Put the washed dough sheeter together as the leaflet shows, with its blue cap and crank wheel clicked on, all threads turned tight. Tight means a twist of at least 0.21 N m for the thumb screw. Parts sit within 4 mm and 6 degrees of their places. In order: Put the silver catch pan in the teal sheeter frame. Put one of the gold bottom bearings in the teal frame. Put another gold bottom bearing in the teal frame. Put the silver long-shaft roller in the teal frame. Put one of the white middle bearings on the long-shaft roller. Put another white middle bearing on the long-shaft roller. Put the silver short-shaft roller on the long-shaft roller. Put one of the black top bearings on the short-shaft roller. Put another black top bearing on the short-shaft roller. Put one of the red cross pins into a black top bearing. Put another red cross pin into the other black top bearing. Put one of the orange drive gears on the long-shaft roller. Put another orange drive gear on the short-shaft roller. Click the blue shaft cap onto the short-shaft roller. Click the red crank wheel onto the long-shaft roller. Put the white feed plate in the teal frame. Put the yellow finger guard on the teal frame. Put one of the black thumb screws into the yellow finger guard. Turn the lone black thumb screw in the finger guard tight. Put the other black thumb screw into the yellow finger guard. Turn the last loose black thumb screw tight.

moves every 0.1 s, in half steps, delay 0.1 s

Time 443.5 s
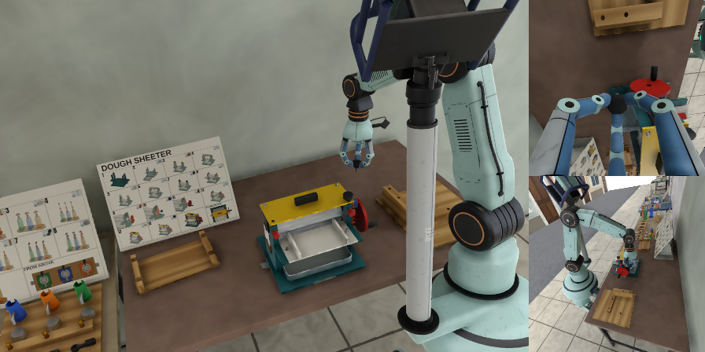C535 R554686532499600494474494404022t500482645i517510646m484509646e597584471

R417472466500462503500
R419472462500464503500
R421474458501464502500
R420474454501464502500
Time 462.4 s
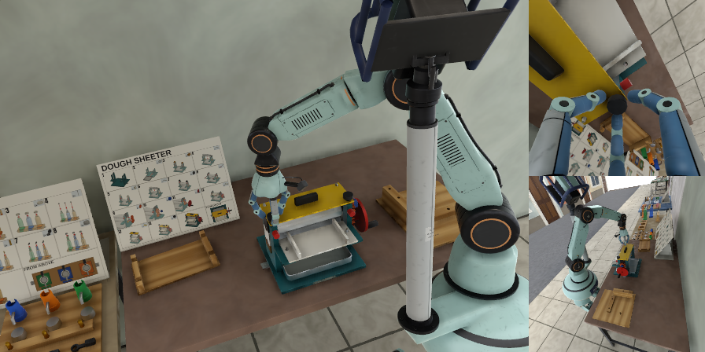C535 R488687475499600501432500426037t500473647i523513647m477514647e568591459

R500500500502398499500
R500500500500398500500
R500500500500398500500
R500500500502396499500
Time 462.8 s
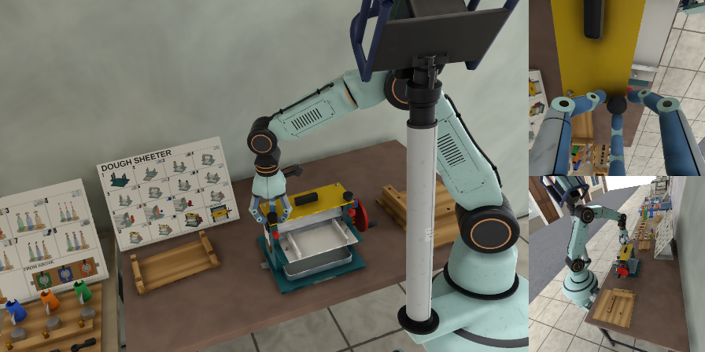C535 R488687475499600501503501400037t500473647i523513647m477514647e568591459

R500500500502396499500
R500500500502398499500
R500500500500398500500
R500500500500406500500
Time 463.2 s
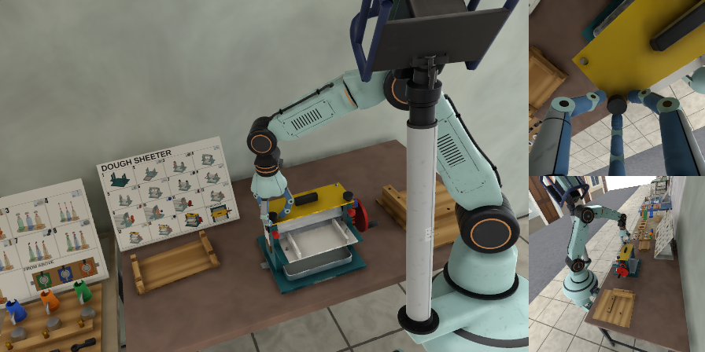C535 R488687475499600501572502431037t500473647i523513647m477514647e568591459

R500500500500442500500
R500500500500480500500
hold
hold
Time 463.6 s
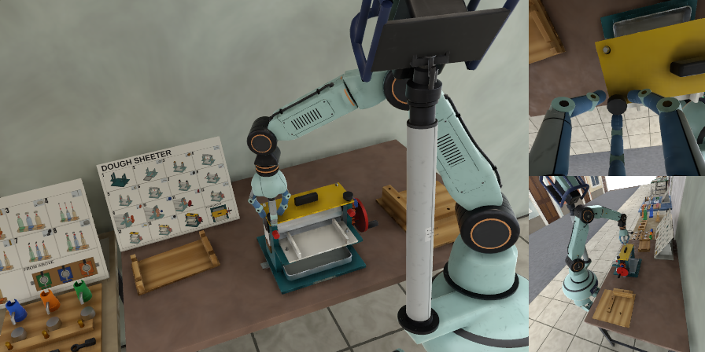C535 R488687475499600501592501461037t500473647i523513647m477514647e568591459

Rt500505500i496498500m505497500
hold
Rt500505500i495498500m505497500
Rt500505500i495497500m504497500
Rt500503499i496498499m505497498
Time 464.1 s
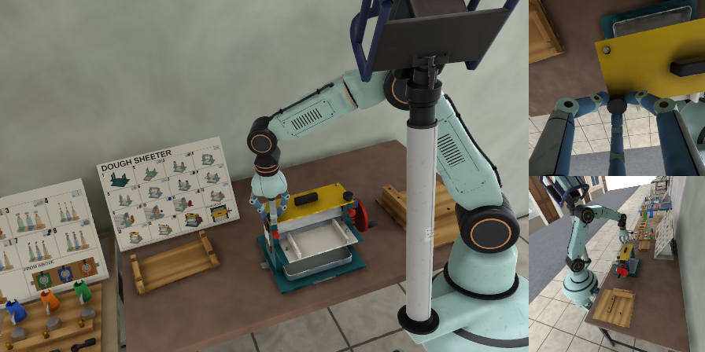C535 R488687475499600501592501461028t500479647i519511647m481511647e568591459

Rt500508496i490494495m511493494
R500500500500506500500t500512494i485491491m517490490
R500500500500542500500m516491491
R500500500500582500500t500512495i485492492m516490491
R500500500500598500500t500513494i483491491m517489490
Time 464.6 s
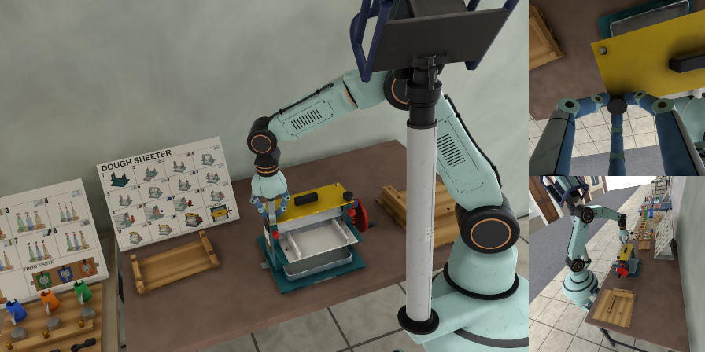C535 R488687475499600501586501449024t500480646i518510646m483510646e568591459

R500500500498604501500t500515492i481490489m519488488
R500500500498604501500t500517491i479489487m522487486
R500498500500602500500t500518491i478488486m522486486
R500498500500602500500
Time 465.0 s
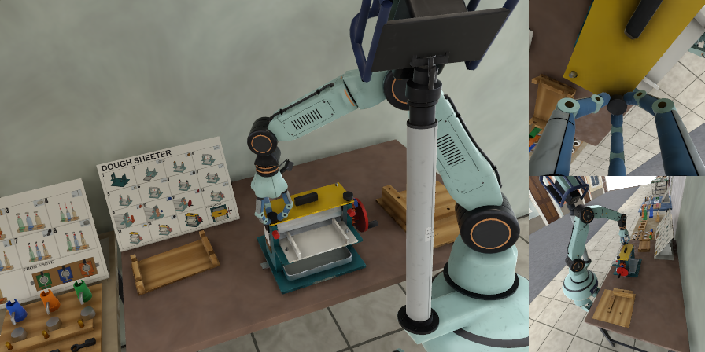C535 R488687475499600501527501404023t500481646i517510646m483510646e568591459

R500498500498602501500
R500498500498604501500
R500498500498604501500
R500498500500602500500
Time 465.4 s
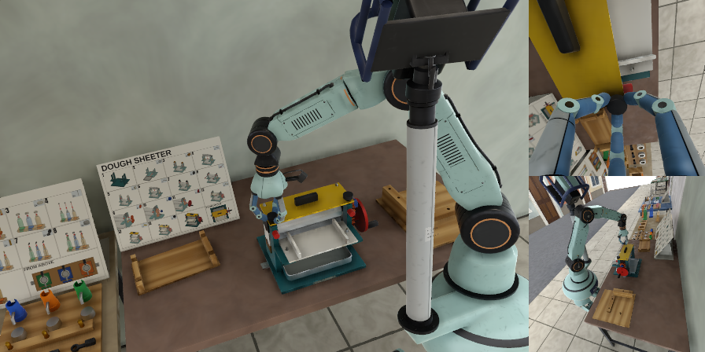C535 R488687475499600501451500413023t500481646i517510646m483510646e568591459

R500498500500602500500
R500498500498604501500
R500498500498604501500
R500498500498602501500
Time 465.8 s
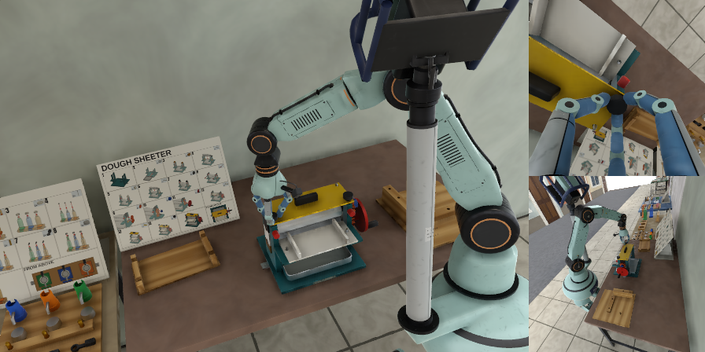C535 R488687475499600501404499472023t500481646i517510646m483510646e568591459

R500498500498604501500
R500498500500602500500
R500498500500602500500
R500498500500602503500
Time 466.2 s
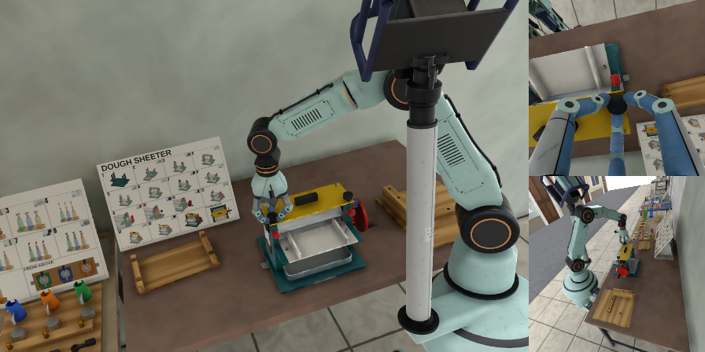C535 R488687475499600501412499547023t500481646i517510646m483510646e568591459

R500498500500604503500
R500500500498602501500
R500500500500604500500
R500498500500602500500
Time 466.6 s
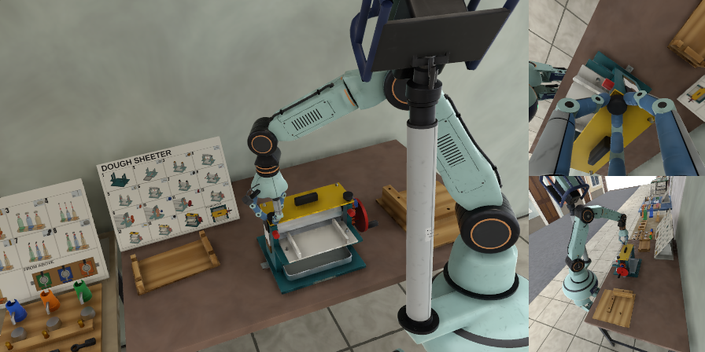C535 R489687475499600501470499595023t500481646i517510646m483510646e568591459

R500498500498604501500i477489486
R500498500498604501500
R500498500500602500500
R500498500500602500500
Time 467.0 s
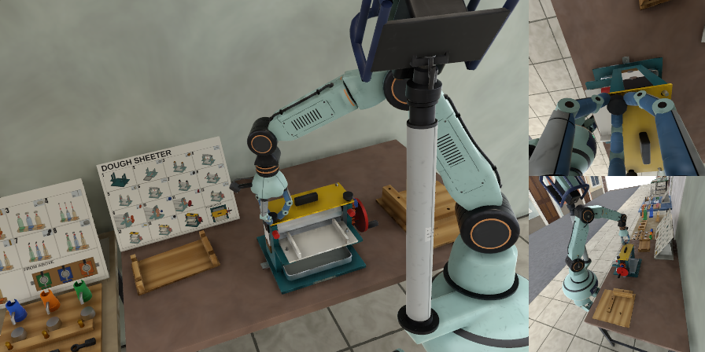C535 R488687475499600501546500589023t500481646i517510646m483510646e568591459

R500498500501604502500
R500498500501604502500
R500498500498594501500
R500498500498560501500
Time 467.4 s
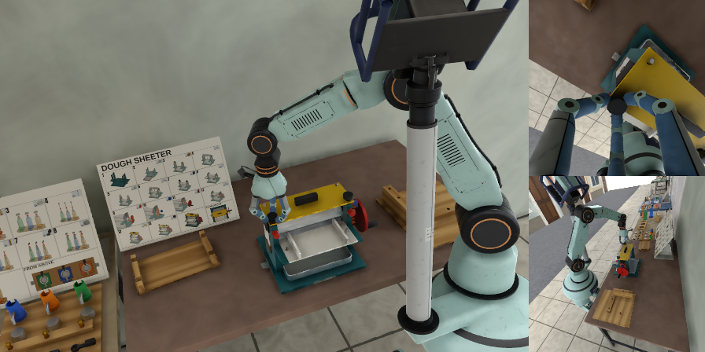C535 R488687475499600501595501531023t500481646i517510646m483510646e568591459

R500498500500522500500
Rt500515493i481490489m520488488
Rt500512495i484492492m516491492
hold
